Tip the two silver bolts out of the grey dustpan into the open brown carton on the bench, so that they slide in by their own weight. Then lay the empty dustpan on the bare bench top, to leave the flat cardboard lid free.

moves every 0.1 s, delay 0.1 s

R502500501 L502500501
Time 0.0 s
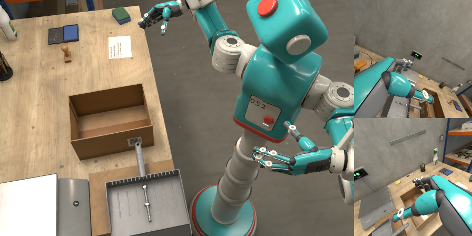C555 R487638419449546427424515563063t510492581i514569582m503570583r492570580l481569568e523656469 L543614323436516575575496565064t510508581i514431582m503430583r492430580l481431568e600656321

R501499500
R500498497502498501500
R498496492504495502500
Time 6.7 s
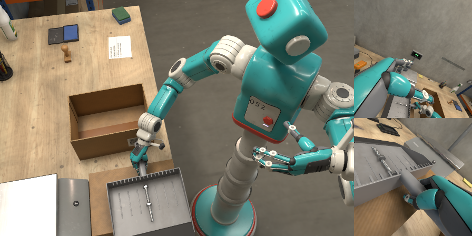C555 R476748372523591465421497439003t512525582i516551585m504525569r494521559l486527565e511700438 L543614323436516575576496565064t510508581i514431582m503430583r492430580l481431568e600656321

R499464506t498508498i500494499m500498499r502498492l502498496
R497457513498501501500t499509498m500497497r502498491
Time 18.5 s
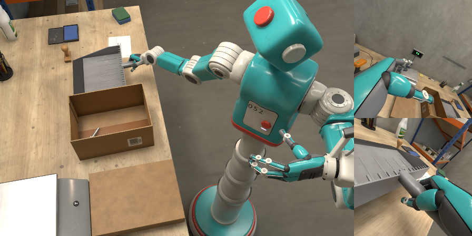C555 R456751489459591488445486582007t511520583i517548586m504524569r495520557l487524559e522709447 L543624323436516575575496565064t510508581i514431582m503430583r492430580l481431568e599667320

R502519500e501520502 L502520501e497522499
R502517500e502520502 L503518501e496519499
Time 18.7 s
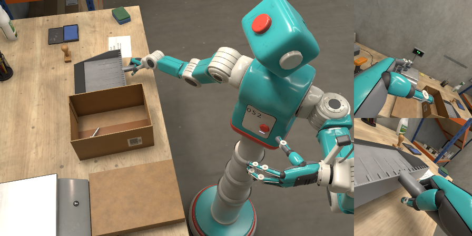C555 R456756489459591488445486582007t511520583i517548586m504524569r495520557l487524559e522714448 L543628323436516575575496565064t510508581i514431582m503430583r492430580l481431568e599672320

R501512500e504520502 L503512501e495514500
Re502511502
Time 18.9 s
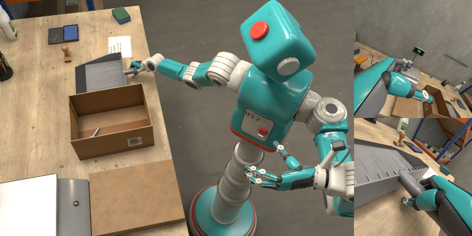C555 R456759489459591488445486582007t511520583i517548586m504524569r495520557l487524559e522716448 L543631323436516575575496565064t510508581i514431582m503430583r492430580l481431568e598674320

hold
hold
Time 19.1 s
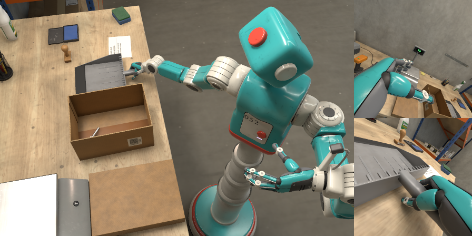C555 R456760489459590488445486582007t511520583i517548586m504524569r495520557l487524559e523719448 L543633323436516575576496565064t510508581i514431582m503430583r492430580l481431568e598676320

hold
hold
